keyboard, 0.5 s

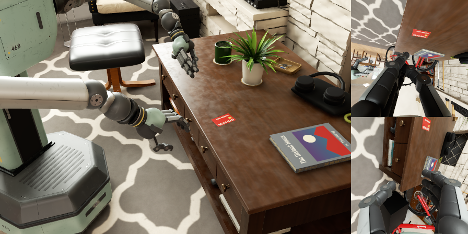R -22 693 862, 65 69 31, 55 -71 45, 58, tips 0 -40 145, 23 35 147, 0 35 147, -23 35 147. L 55 692 1282, 40 58 -71, 84 7 53, 0, tips 0 -13 143, 23 -9 155, 0 -26 158, -23 -9 155. Camera 1055, -2 59 81, 100 3 0

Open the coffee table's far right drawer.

R> d43 f28 w24 i9 e7 l12 x2 thumb 0 1 0 L> d27 f54 s25 k24 q30 j30 thumb 0 0 -2
